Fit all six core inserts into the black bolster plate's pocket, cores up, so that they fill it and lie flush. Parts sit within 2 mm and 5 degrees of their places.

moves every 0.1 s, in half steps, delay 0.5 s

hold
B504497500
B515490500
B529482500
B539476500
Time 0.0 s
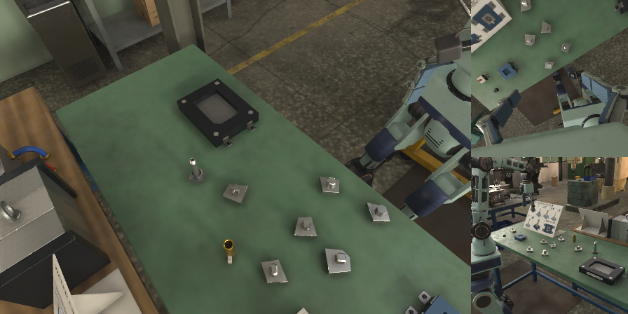C555 R584594329500600499464501593138e643511393

B542475500
B537477500
B526484500
B511493500
hold
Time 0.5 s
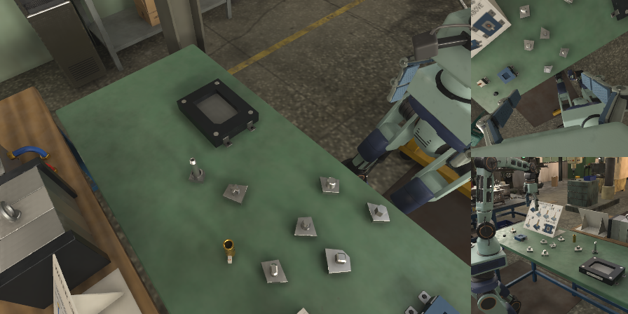C555 R571594332500600499464501593138e631510396

hold
hold
hold
hold
hold
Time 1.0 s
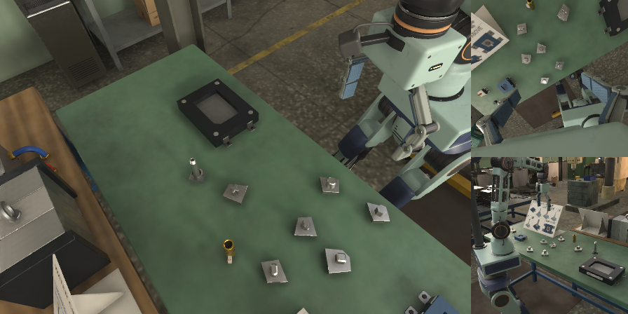C555 R558594334500600499464501593138e617511398

R500518488500488500460
R498538471500474500460
R495566449500458500460
R493584432500444500460
R494598425500436500460
R495602421498434500461
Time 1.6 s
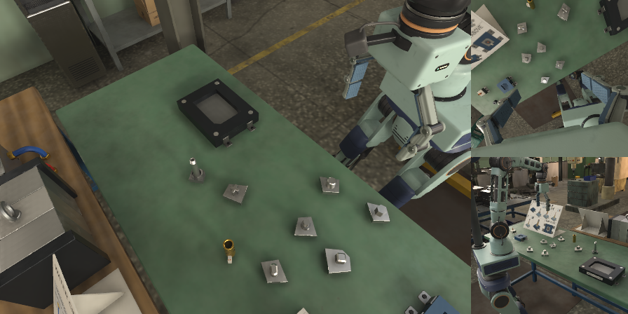C555 R558595334500600499463501593138e617511398

R496602425498436502500
R494604428498438502500
R495608435496444501500
R496610443496452501500
R497606459498464502500
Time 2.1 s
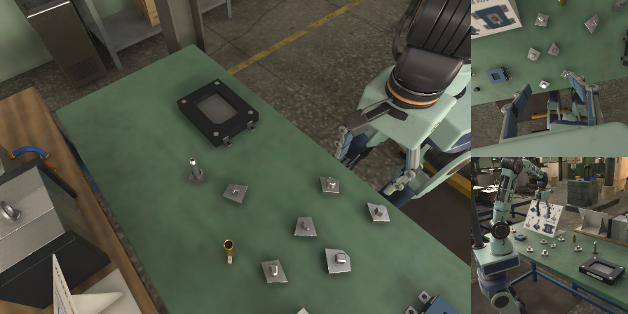C555 R557613320500600500429500570084e601516391

R498596473498478502500e456552464
R498578486498488502500e469540476
R499562494
R500542498
R500526500
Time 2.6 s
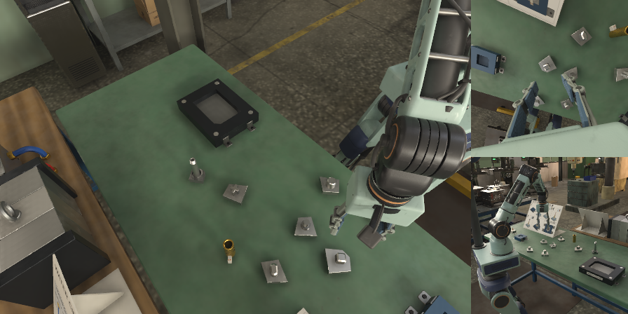C555 R556645301501600500402501520060e578534373

R498510502
hold
R500500500
hold
R500500500
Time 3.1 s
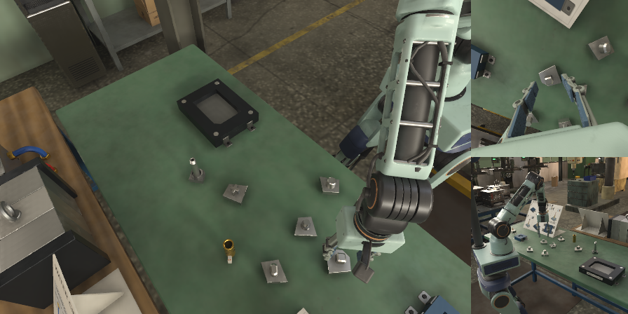C555 R556663298500600499401500512060e573542368

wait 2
R506520503500498500474
R510538503
R508540503
R502528502
R502514500
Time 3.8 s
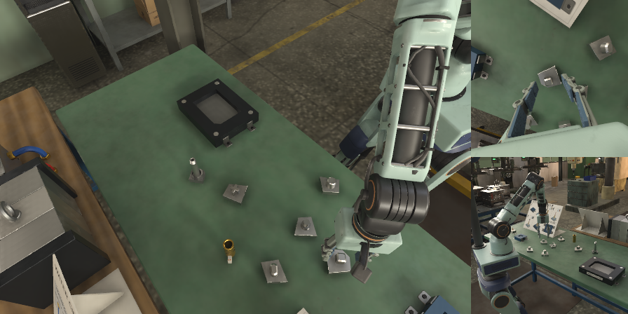C555 R556663298500600499401500512060e572542368

hold
hold
R498500500500500500477
hold
hold
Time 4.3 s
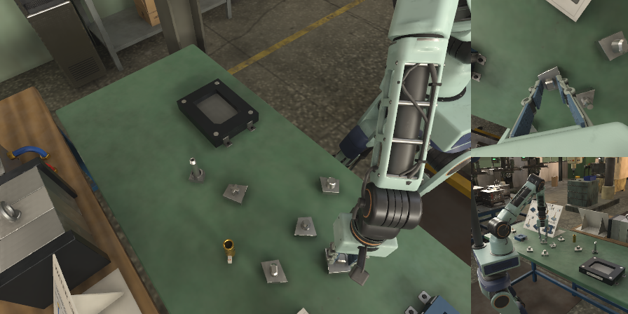C555 R557671299500600499401500511034e571545365

hold
hold
hold
hold
hold
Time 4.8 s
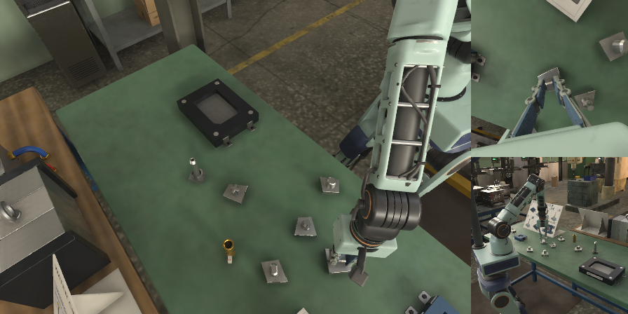C555 R557671299500600499401500511021e571545365

R500470500
R500436502500502500500
R495398509500506500500
R487384518500514500500
R478416529500522500500
R473458537500526500500
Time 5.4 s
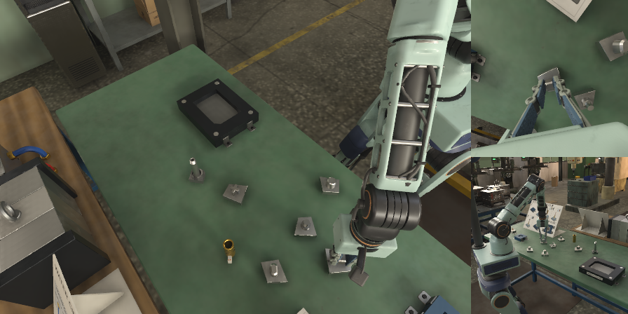C555 R557671299500600499401500511021e572544366

R482488526500516498500
R493494509500506500500
hold
hold
R487496518500510500500
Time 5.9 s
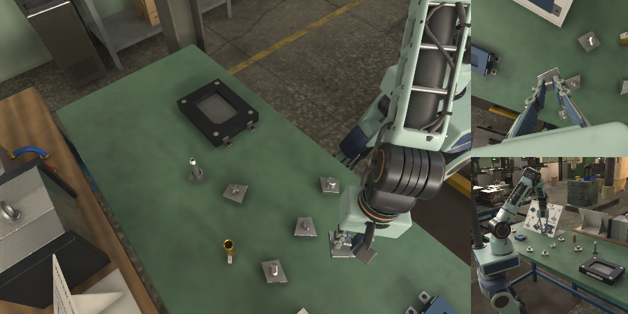C555 R554648304500600499403500523021e578532376

R472496541500524500500
R452496568500540500500e497488538
R440496587500552500500
R432498602500560498500
R430498601502560500500
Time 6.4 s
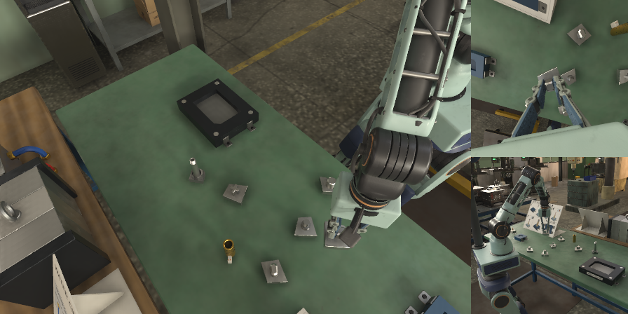C555 R552648306500600499404500529021e578531377

R429498605502562500500
R430496601502560500500
R429496603502560500500
R430496601502562500500
R429498603502562500500
